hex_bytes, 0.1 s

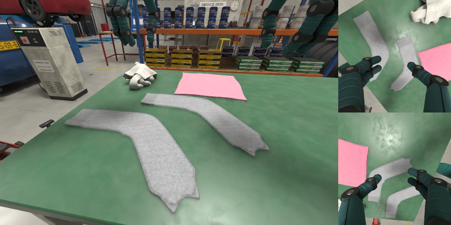R 208 28 275, 0 100 -1, 5 -1 -100, 57, tips 0 -38 146, 12 37 147, -12 37 147. L -71 27 363, 0 100 0, 57 0 82, 56, tips 0 37 145, 12 -37 146, -12 -37 147. Base. Head 9 34. Camera 1048, 0 57 82, 100 0 0

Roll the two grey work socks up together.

7DB81B8447FC80D7BF8A68008008008008008008008008008068288498027FE8CF8AE800800800800800800800800800800800800800800
